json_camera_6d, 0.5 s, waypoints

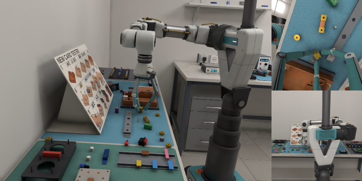R 22 75 984, -7 95 31, -99 -10 8, 29, tips 0 -21 199, 18 10 199, -18 10 199. Base. Camera 398, 6 -95 -31
{"arm": {"position": [0.022, 0.075, 0.984], "rotation": [-0.102, 0.305, -0.947, -0.993, -0.095, 0.076], "gripper": 0.029, "thumb": [0.000, -0.021, 0.199], "index": [0.018, 0.010, 0.199], "middle": [-0.018, 0.010, 0.199]}, "base": [0.000, 0.000, 0.000]}

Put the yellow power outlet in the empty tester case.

{"arm": {"position": [0.022, 0.076, 0.984], "rotation": [-0.102, 0.305, -0.947, -0.993, -0.095, 0.077], "gripper": 0.019, "thumb": [0.000, -0.017, 0.199], "index": [0.014, 0.009, 0.199], "middle": [-0.014, 0.008, 0.199]}, "base": [0.000, 0.000, 0.000]}
